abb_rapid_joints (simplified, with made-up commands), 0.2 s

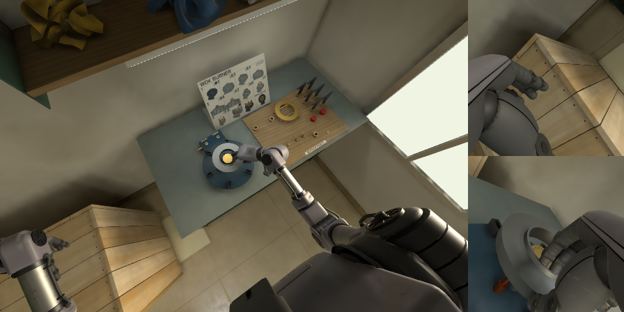R joints -9 9 103 47 -56 -55, 440 -206 135, 23 16 -96, 68 68 28, 28, tips 15 24 124, 22 68 125, 5 68 125, -12 43 56, -28 40 51. L joints 12 37 99 23 -105 0, 410 524 292, -54 21 -81, -84 -13 52, 96, tips 15 12 123, 26 -105 124, 5 -106 125, -16 -106 122, -40 -102 103. Torso joints 786. Base. Camera 208 -29 943, 31 -19 -93, -53 -85 0
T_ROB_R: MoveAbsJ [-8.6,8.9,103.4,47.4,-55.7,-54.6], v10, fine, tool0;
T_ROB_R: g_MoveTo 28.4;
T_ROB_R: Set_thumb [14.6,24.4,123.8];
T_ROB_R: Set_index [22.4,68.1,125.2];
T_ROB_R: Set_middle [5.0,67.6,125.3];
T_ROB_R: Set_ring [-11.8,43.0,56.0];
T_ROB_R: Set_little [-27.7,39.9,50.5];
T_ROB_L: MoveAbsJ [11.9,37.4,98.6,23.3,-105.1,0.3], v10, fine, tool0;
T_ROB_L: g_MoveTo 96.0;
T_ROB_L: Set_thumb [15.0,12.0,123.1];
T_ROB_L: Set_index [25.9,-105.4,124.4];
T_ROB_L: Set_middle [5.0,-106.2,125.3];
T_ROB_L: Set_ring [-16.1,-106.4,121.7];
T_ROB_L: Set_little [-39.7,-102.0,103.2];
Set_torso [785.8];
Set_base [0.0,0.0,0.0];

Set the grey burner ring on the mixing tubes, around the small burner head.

T_ROB_R: MoveAbsJ [-8.5,8.7,101.5,48.2,-54.1,-56.5], v60, fine, tool0;
T_ROB_R: g_MoveTo 13.4;
T_ROB_R: Set_thumb [20.5,67.9,103.0];
T_ROB_R: Set_index [20.4,44.1,116.1];
T_ROB_R: Set_middle [5.0,44.6,114.3];
T_ROB_R: Set_ring [-11.7,43.1,56.1];
T_ROB_R: Set_little [-27.5,40.0,50.5];
T_ROB_L: MoveAbsJ [12.0,37.4,98.5,23.3,-105.0,0.3], v10, fine, tool0;
